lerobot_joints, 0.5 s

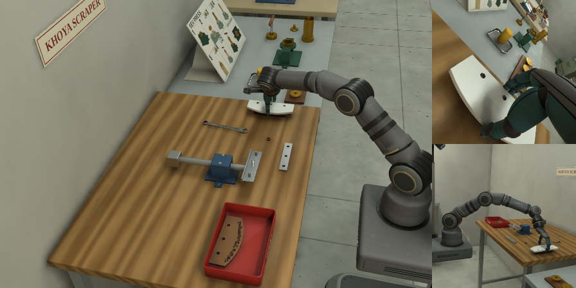R joints 30 46 1 61 -38 59 76, 529 -356 33, 0 0 -100, 2 -100 0, 61, tips 13 4 105, 17 77 105, 3 78 105. Torso joints 461. Base. Camera 272 1031 1023, 25 -73 -63, -96 -28 -6
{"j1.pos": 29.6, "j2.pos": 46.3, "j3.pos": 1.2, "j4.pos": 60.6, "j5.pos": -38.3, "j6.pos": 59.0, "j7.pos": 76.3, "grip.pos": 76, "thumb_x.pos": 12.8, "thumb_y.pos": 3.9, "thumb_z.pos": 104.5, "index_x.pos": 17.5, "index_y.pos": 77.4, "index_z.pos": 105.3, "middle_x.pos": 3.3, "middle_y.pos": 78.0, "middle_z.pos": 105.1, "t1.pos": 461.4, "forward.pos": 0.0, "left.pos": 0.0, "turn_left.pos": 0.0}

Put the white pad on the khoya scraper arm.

{"j1.pos": 29.8, "j2.pos": 45.2, "j3.pos": 1.5, "j4.pos": 58.0, "j5.pos": -37.3, "j6.pos": 62.0, "j7.pos": 73.9, "grip.pos": 57, "thumb_x.pos": 14.1, "thumb_y.pos": 30.8, "thumb_z.pos": 101.5, "index_x.pos": 17.0, "index_y.pos": 60.1, "index_z.pos": 104.7, "middle_x.pos": 3.5, "middle_y.pos": 67.8, "middle_z.pos": 104.2, "t1.pos": 461.5, "forward.pos": 0.0, "left.pos": -0.1, "turn_left.pos": 0.0}
